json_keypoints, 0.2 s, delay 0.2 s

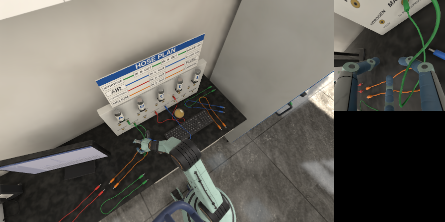R 531 177 106, 58 48 -66, -51 -42 -75, 50, tips 0 -33 146, 29 16 147, -28 17 147. Base. Camera 168 169 1216, 39 -26 -89, -54 -84 1
{"arm": {"points": [461.4, 119.3, 184.9, 548.7, 191.5, 132.2, 513.2, 162.2, 79.5], "thumb": [0.0, -33.3, 146.4], "index": [28.5, 16.2, 146.9], "middle": [-28.3, 16.7, 146.9]}, "base": [0.0, 0.0, 0.000]}

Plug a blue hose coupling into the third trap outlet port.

{"arm": {"points": [463.5, 130.3, 185.3, 544.3, 203.3, 123.7, 507.3, 168.7, 74.6], "thumb": [0.0, -33.4, 146.4], "index": [28.8, 16.2, 146.9], "middle": [-28.4, 16.8, 146.8]}, "base": [0.0, -0.1, -0.001]}
